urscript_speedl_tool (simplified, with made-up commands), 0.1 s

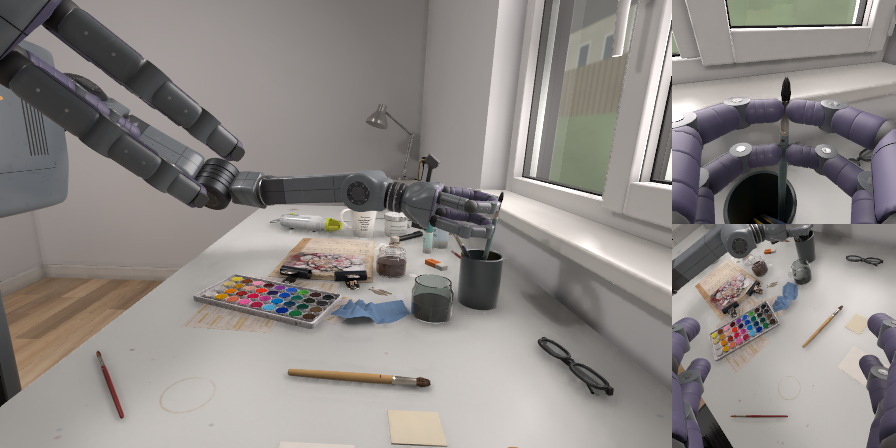R -152 1 340, 50 59 64, 64 25 -73, 151, tips 22 -87 176, 22 87 176, -22 87 176, -22 -87 176. L 301 142 660, 92 12 -38, -39 3 -92, 1, tips 22 10 155, 22 -10 155, -22 -11 155, -22 11 156. Camera 1064, 0 23 97, 100 -1 0

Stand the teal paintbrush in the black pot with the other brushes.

right: speedl(in_tool([0.000, 0.000, 0.000, 0.00, 0.00, 0.00]), a=5)
right: rq_move(0)
right: set_thumb([0.000, 0.000, 0.000])
right: set_index([0.000, 0.000, 0.000])
right: set_middle([0.000, 0.000, 0.000])
right: set_ring([0.000, 0.000, 0.000])
left: speedl(in_tool([-0.088, 0.000, 0.000, 0.00, 0.00, 0.00]), a=5)
left: rq_move(255)
left: set_thumb([0.000, 0.000, 0.000])
left: set_index([0.000, 0.000, 0.000])
left: set_middle([0.000, 0.000, 0.000])
left: set_ring([0.000, 0.000, 0.000])
